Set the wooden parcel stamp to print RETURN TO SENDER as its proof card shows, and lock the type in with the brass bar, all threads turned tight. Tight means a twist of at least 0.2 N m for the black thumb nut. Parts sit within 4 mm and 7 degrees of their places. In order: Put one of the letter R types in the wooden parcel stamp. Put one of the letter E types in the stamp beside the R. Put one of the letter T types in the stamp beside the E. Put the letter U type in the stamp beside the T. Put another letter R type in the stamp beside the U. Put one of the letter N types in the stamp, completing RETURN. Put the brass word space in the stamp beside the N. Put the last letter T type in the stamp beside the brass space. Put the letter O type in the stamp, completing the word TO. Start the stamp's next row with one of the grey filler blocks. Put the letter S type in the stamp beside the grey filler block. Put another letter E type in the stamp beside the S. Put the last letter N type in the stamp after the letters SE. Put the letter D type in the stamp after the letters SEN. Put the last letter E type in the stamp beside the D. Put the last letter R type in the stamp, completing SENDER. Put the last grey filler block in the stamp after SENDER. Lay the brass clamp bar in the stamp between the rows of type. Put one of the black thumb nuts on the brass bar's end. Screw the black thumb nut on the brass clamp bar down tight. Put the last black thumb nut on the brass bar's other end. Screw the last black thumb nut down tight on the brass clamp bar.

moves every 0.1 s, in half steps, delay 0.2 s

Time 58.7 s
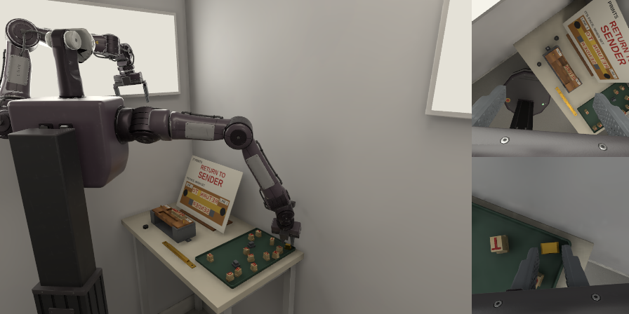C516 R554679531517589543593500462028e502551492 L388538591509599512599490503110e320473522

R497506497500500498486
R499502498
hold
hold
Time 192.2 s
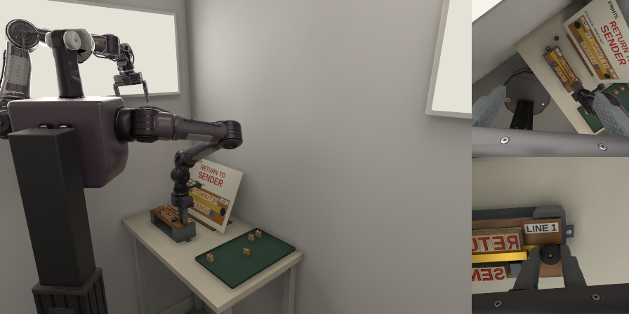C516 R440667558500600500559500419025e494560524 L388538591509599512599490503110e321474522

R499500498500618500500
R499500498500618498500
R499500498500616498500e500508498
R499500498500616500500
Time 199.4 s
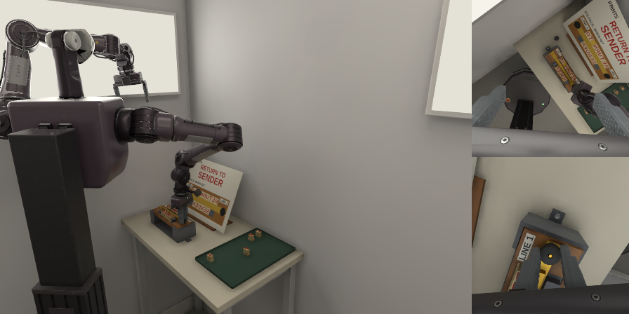C516 R440667558500600500444500417024e495563521 L387538591509599512599490503110e321474522

R498498500500620498500
R500498500502622500500
R500498498502620500500
R500498498500612500500e498504500
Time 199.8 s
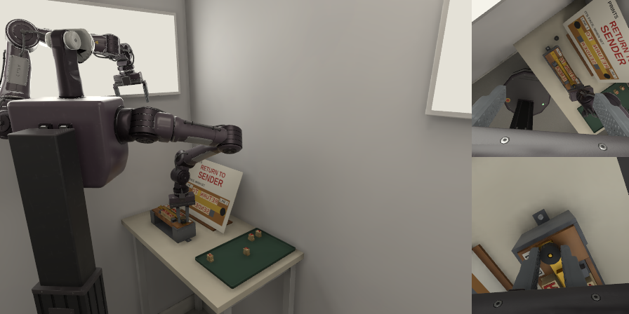C516 R440667558500600500402500481025e494564521 L387538591509599512599490503110e321474522

R500498498500570500500
R500498500500524498500
hold
hold
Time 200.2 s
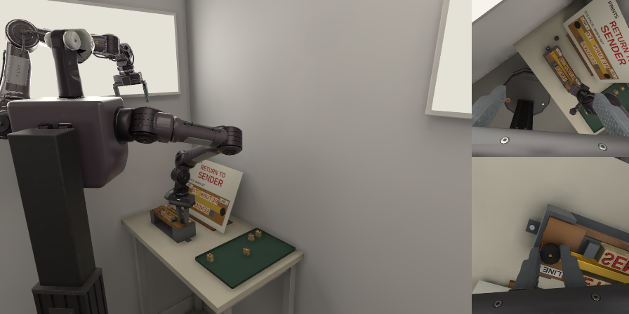C516 R440667558500600500409500541024e495565520 L387538591509599512599490503110e321474522

R499498498500504500510
R499498498500504500506
hold
R499498498
R499496498
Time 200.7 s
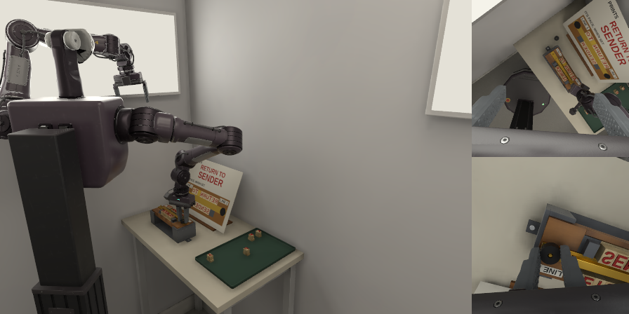C516 R440667558500600500409500542030e495565520 L387538591509599512599490503110e321474522

R499486498
R496476501500498500500
R492474508500486500500
R487476519500470500506
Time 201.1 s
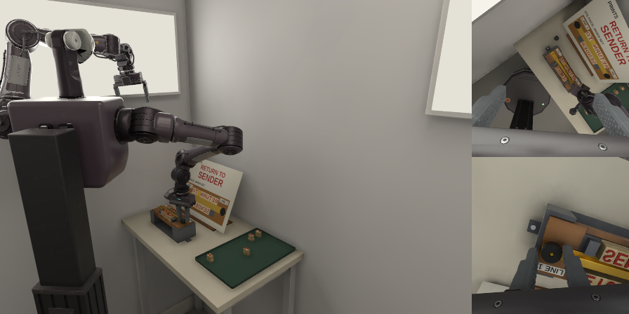C516 R441666558500600500410500543030e495564519 L388538591509599512599490503110e321474522

R481484535500446498500
R474494547500426498500
R470498554500418500500
R470498556500418500500e468502554
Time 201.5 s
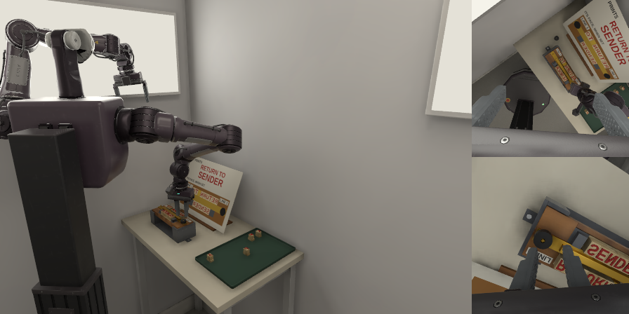C516 R438661563500600500402500520030e493564523 L388538591509599512599490503110e321474522

R472498555500418500500e466494555
R472498555500416500500
R473498553500416498500
R471498553500416498500
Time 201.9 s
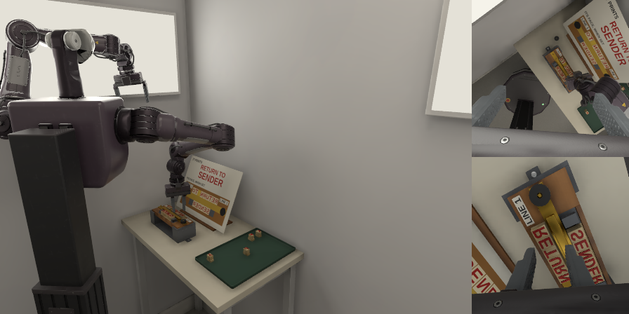C516 R432661576500600500409500458036e487565535 L387538591509599512599490503110e321474522

R470498554500416500500
R470498554500416500500
R472498555502416500500
R473498553500416500500e453484542
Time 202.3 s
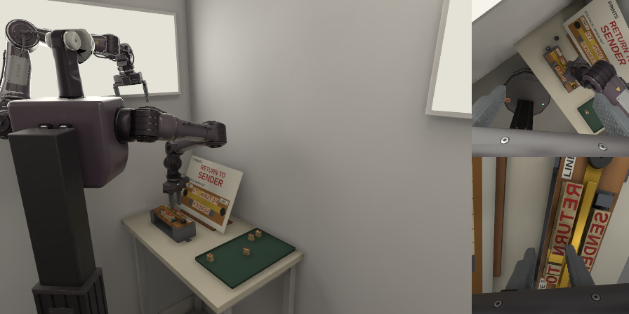C516 R426661588500600499453500412036e478564545 L387538591509599512599490503110e321474522

R472496555500416500500e446480544
R470496556502418500500e442486541
R470498554502418500500e441486537
R473500553500416500500
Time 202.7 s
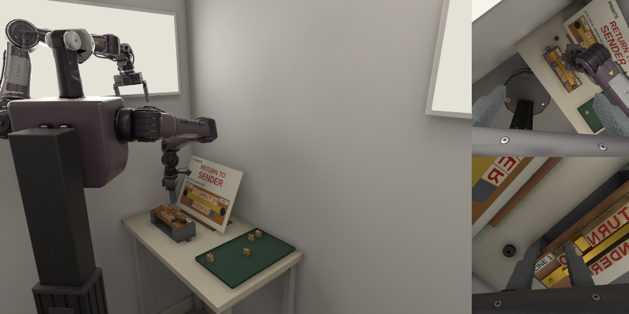C516 R420661601500600499516499401036e468561554 L388538591509599512599490503110e321474521

R472506555500416498500
R471516553502420500500
R477538542502434500500
R485560527502454500500
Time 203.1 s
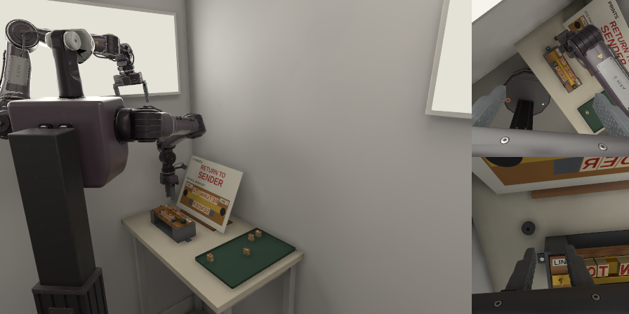C516 R414662614500600499572499430036e454558562 L388538591509599512599490503110e321474521

R491570512502476500500
R498568501
R501548496500498498500
R501526496
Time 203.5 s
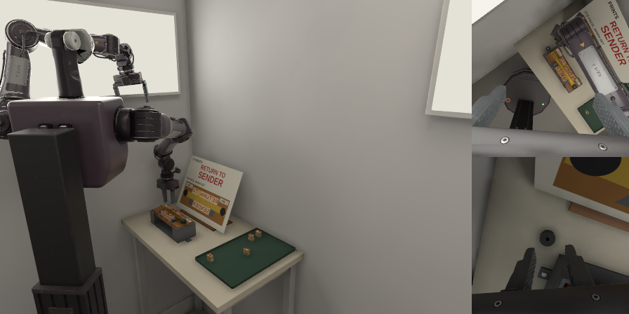C516 R410676621500600500592500461036e437567564 L387538591509599512599490503110e321474521

hold
R499500496
R499498496
hold
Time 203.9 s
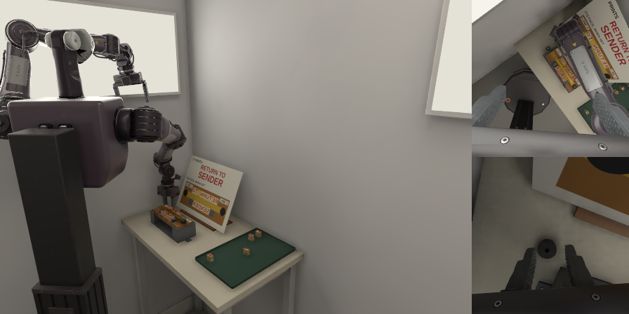C516 R410682621501600500592499462036e434570563 L387538591509599512599490503110e321474521

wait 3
R501496494
hold
hold
R499498496
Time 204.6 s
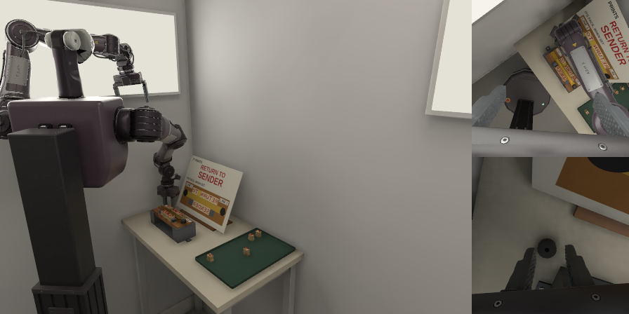C516 R410682621501600500592499462036e434570563 L387538591509599512599490503110e321474521

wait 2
R497500497
R494502499500498502500
R494504499
R495506497
R497508495
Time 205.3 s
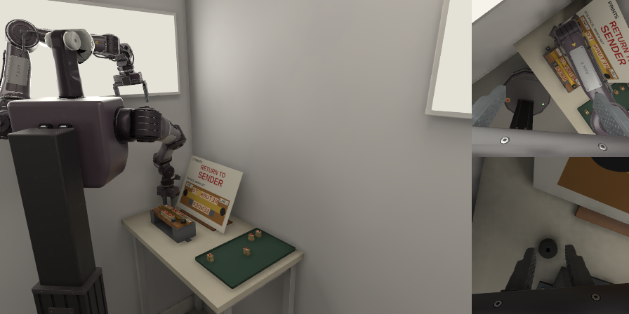C516 R410682621500600500593500462036e433571563 L387538591509599512599490503110e321474521

R499510496
R499514496
R499514496
R501508496
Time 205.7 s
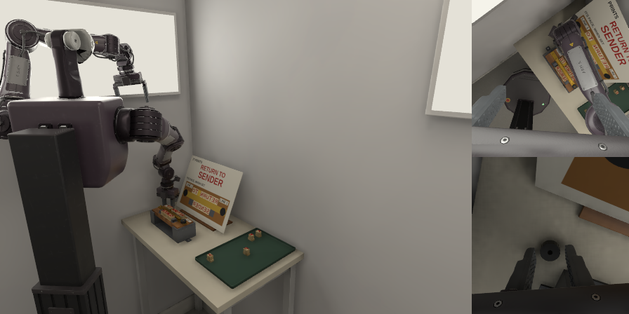C516 R409685621500600499593500463036e430574562 L387538591509599512599490503110e321474521

R501502496502500500483
hold
hold
hold
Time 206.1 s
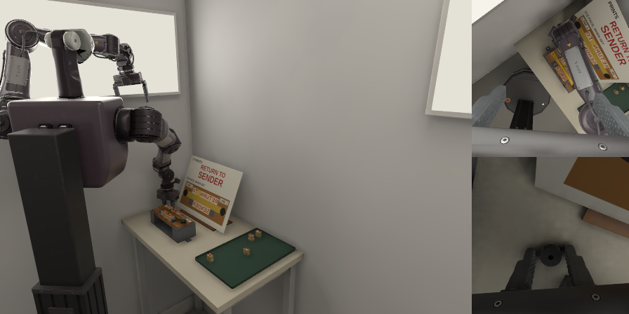C516 R409688621500600500593500463036e429575562 L387538591509599512599490503110e321474521

hold
hold
R499490496
R499476496500500500492
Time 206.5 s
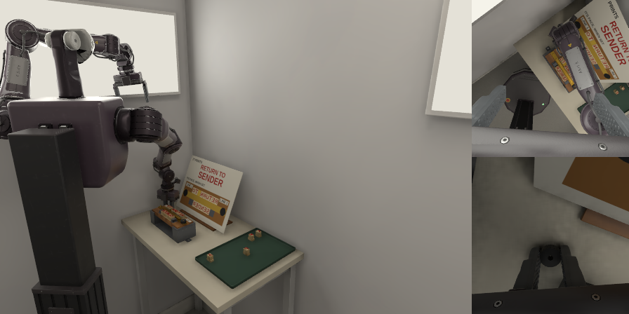C516 R409688621500600500593500463024e429575562 L387538591509599512599490503110e321474521

R501450496
R501416494498498500500
R500400492498486500500
R498402485500466500500
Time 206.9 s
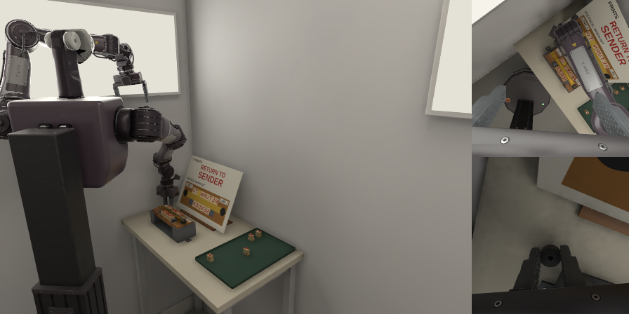C516 R409680621500600500593500463024e434570563 L387538591510599512599490503110e321474521

R495424478500444500500e532438506
R494458476498428500500e510452502
R492486473498418500500e500468502
R493496471500416500500e501476502
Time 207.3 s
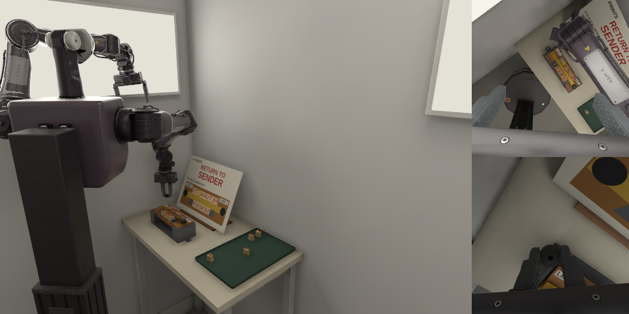C516 R409661618500600500600500494024e446555565 L388538591509599512599490503110e321474521

R495498472500416500500e499478504
R495498472500416500500e501488502
R493498471500416500500e503490497
R495498472500418500500e502490500
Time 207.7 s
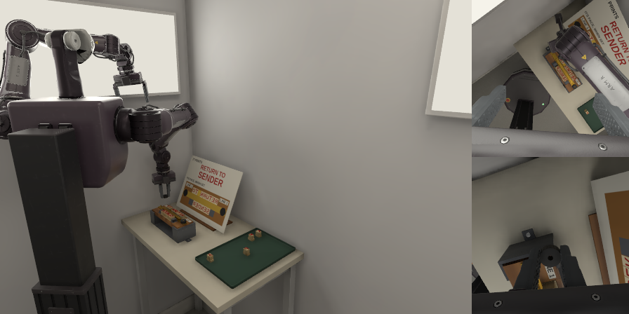C516 R407661612500600500578500563024e447548565 L387538591509599512599490503110e321474521

R494498474500416500500e502492500
R492498473500416500500e504498499
R495498472500416500500e506496499
R495498472500416500500e508500500
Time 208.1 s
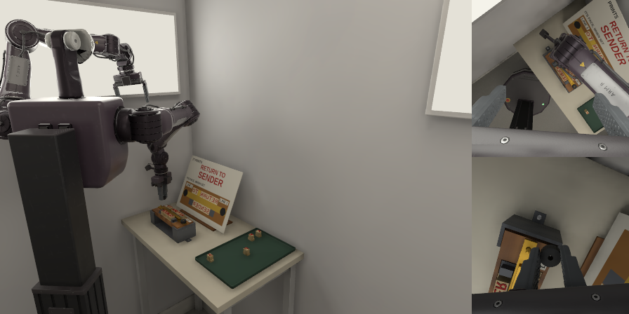C516 R406661606500600500524500597024e449545565 L387538591509599512599490503110e321474521

R494502474500418500500e500500498
R492506473498418500500e493494504
R493508478498432500500e488492505
R496510484500458500500e491496504
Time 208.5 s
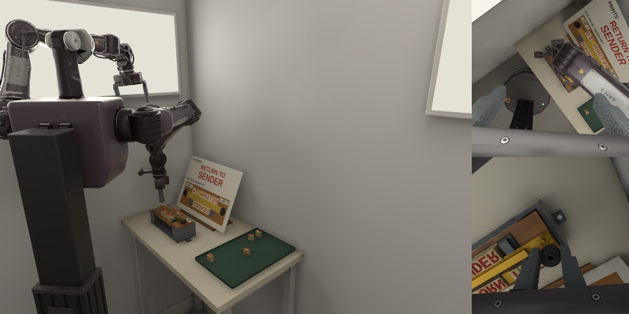C516 R405661601500600500469500595024e451544564 L387538591509599512599490503110e321474521

R498510491500478500500
R499506496
R499502498
hold
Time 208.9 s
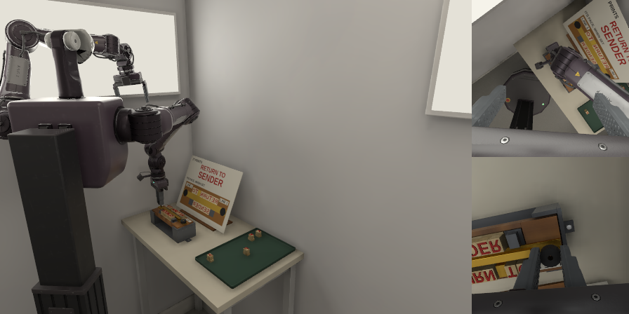C516 R405664599500600499442501582024e449543565 L387538591509599512599490503110e321474521

hold
hold
hold
R498500500
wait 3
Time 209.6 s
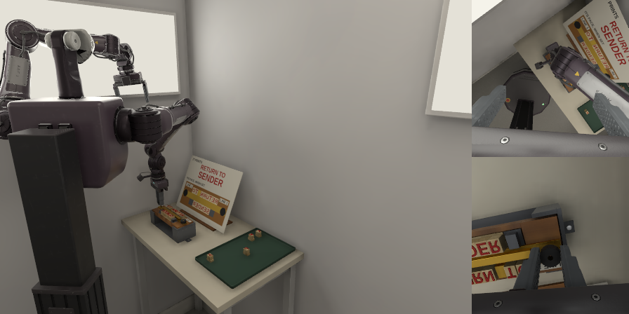C516 R405664599500600499443500582024e449544565 L387538591509599512599490503110e321474521

hold
R497502497
R497506497
R499506498
R500504500502500500500
R500504500
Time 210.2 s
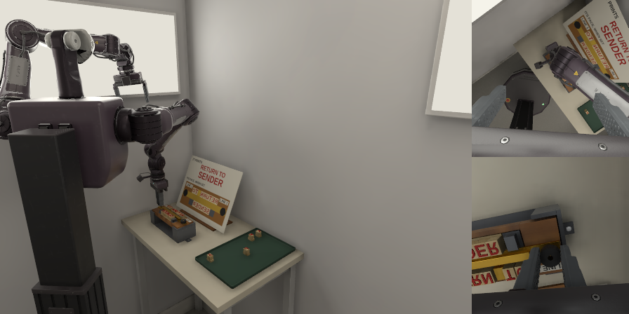C516 R404665599500600499443501582024e448544565 L387538591509599512599490503110e321474521

R499506498
R499508498
R499510498
R498506500
